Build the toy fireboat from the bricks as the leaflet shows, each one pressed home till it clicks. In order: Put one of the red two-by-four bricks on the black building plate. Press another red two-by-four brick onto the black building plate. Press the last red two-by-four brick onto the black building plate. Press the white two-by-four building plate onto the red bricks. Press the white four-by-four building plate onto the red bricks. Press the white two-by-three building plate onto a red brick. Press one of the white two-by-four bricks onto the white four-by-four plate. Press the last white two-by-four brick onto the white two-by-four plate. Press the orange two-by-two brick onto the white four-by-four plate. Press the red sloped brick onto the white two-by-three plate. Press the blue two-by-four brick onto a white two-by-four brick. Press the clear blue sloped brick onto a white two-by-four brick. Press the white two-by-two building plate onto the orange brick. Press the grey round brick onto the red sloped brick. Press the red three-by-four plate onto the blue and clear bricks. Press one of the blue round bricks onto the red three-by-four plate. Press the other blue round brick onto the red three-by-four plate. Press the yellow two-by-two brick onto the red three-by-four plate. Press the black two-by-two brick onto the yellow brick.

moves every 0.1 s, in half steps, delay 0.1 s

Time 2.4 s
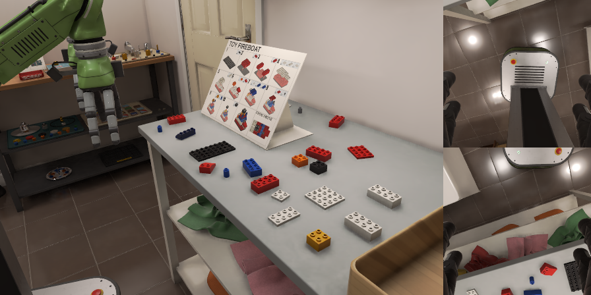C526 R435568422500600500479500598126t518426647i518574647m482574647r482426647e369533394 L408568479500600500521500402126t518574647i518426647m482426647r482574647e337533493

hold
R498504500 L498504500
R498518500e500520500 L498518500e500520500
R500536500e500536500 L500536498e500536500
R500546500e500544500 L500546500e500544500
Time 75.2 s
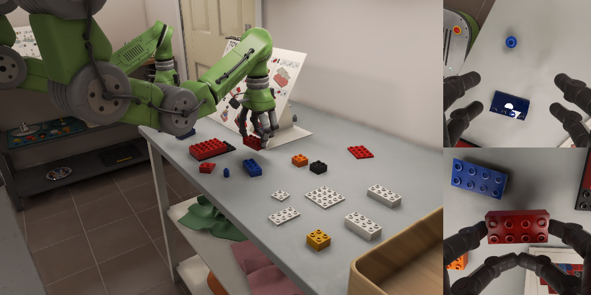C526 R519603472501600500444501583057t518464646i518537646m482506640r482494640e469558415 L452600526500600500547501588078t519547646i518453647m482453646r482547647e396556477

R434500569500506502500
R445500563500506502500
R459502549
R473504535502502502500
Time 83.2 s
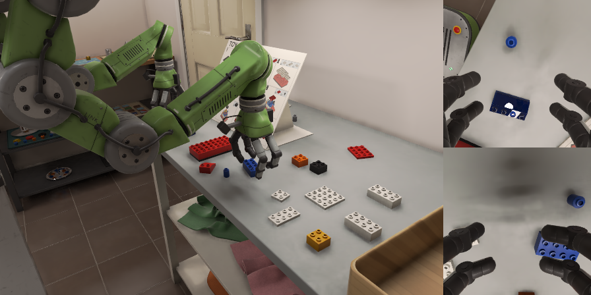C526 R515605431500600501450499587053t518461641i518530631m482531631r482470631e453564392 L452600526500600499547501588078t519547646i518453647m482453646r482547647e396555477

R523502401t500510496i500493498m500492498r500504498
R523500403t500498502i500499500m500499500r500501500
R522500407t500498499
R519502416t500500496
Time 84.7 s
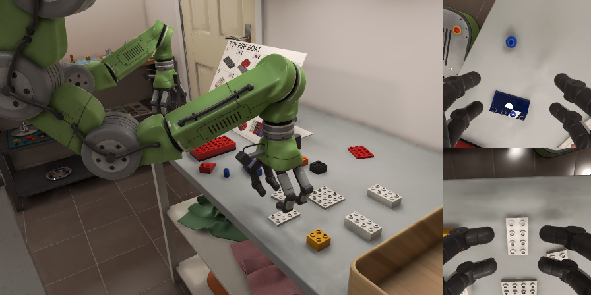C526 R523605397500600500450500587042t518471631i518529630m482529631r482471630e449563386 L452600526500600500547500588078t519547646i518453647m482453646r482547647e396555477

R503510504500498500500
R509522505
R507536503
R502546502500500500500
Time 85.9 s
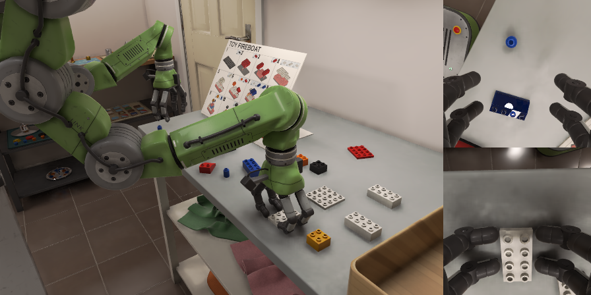C526 R524619398500600500449500586033t518476631i518525630m482525631r482475630e449568386 L452600526500600500547500588078t519547646i518453647m482453646r482547647e396555477

Ri500495500m500495500r500505500
R498502498t500502500i500500501m500495500r500505500
Rt500499499i500498499m500498499r500502499
Rt500501499i500495498m500495498r500505498
Rt500503498i500491496m500492496r500508496
Ri500492497
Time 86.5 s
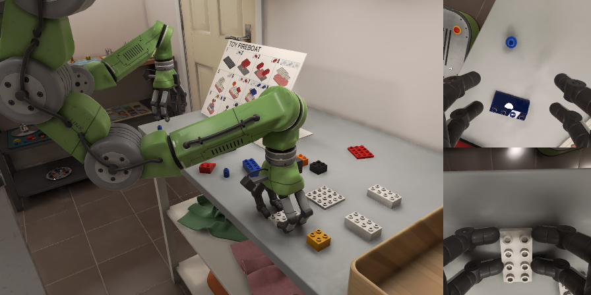C526 R524619398500600500449500586028t518477630i518521630m482521630r482478630e449568386 L452600526500600500547500588078t519547646i518453647m482453646r482547647e396555477

hold
Ri500494498m500494498
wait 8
R500494498
R498486498
R498480498
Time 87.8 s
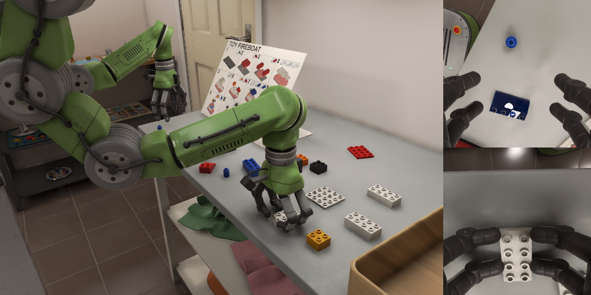C526 R525619398500600500449500586026t518478630i518520630m482520630r482479630e449568386 L452600526500600500547500588078t519547646i518453647m482453646r482547647e396555477

R498476500i500495498
R500466500
R500458498
R498460498
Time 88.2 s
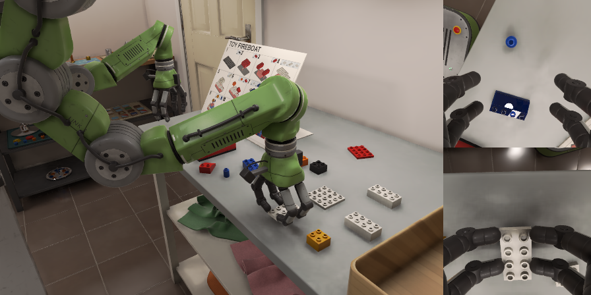C526 R525614398500600500449500586026t518478630i518520630m482520630r482479630e450567386 L452600526500600500547500588078t519547646i518453647m482453646r482547647e396555477

R498468500
R500480500
hold
hold
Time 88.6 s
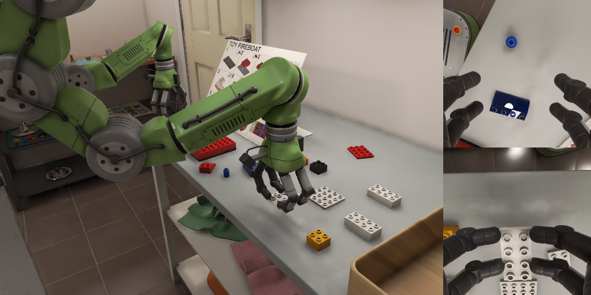C526 R525607398500600500449500586026t518478630i518520630m482520630r482479630e451564387 L452600526500600500547500588078t519547646i518453647m482453646r482547647e396555477

hold
R485498523500488500500
R471494549500472500500
R461492573500460500500
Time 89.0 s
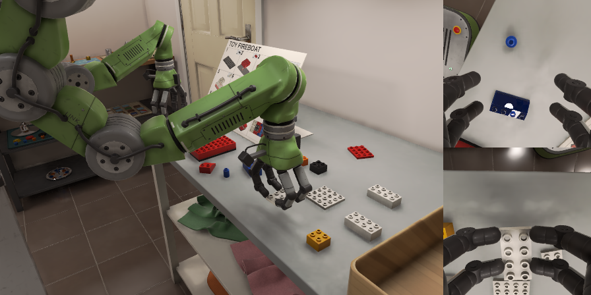C526 R523607402500600500444500583026t518478630i518519630m482520630r482479630e450564387 L452600526500600500547500588078t519547646i518453647m482453646r482547647e396555477

R453492586500452500500
R450494593500450502500
R450496593500450502500
R452496593502448502500
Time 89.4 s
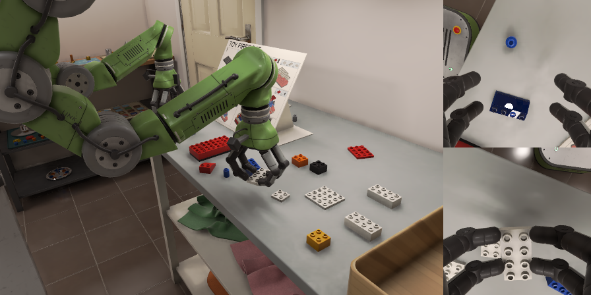C526 R513605421500600499418501558026t518478630i518519630m482520630r482479630e447563387 L452600526500600500547500588078t519547646i518453647m482453646r482547647e396555477

R452496593502448502500
R450496595502448500500
R450496595502448500500
R450498593502448502500
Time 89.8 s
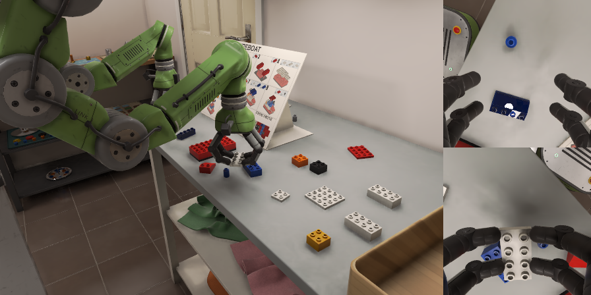C526 R503605442500600498402501521026t518478630i518519630m482520630r482479630e448562390 L452600526500600500547500588078t519547646i518453647m482453646r482547647e396555477

R452498593502450502500
R452498595502448502500
R452498593502448502500
R453500586502452502500
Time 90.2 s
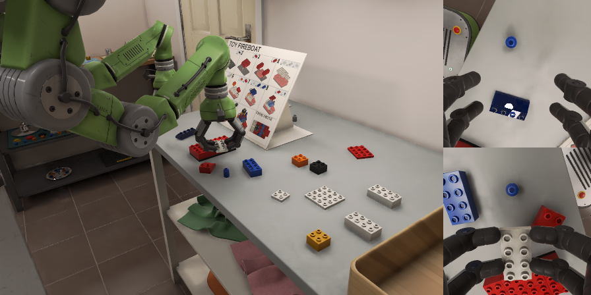C526 R492605462500600498402500482026t518478630i518519630m482520630r482479630e452561399 L452600526500600500547500588078t519547646i518453647m482453646r482547647e396555477

R458502580502456500500
R469510560502466500500
R479516536502478502500
R490510516504488501500
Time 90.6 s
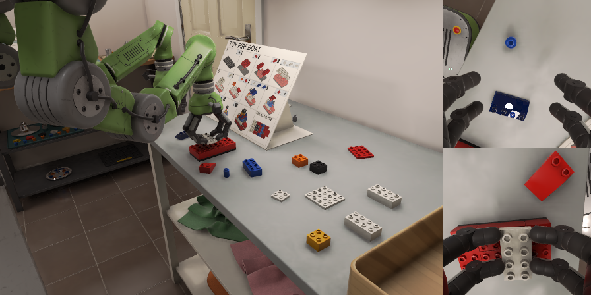C526 R484607478500600497411499454026t518478630i518520630m482520630r482479630e453559409 L452600527500600500547500588078t519547646i518453647m482453646r482547647e396555476

R499502504
R500498498502500500500
hold
R500500500
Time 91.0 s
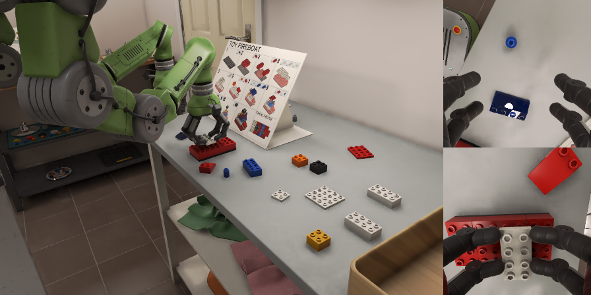C526 R484608479500600499413500451026t518478630i518520630m482520630r482479630e453560410 L452600526500600500547500588078t519547646i518453647m482453646r482547647e396555476

R502506500
R504512499502502500500
R504512499
R502510498
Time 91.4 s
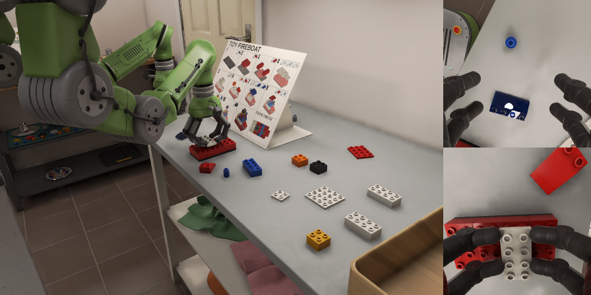C526 R484610479500600500412500452026t518478630i518520630m482520630r482479630e453561410 L452600527500600499547501588078t519547646i518453647m482453646r482547647e396555477

R500506498
R498504498
R498504498
hold
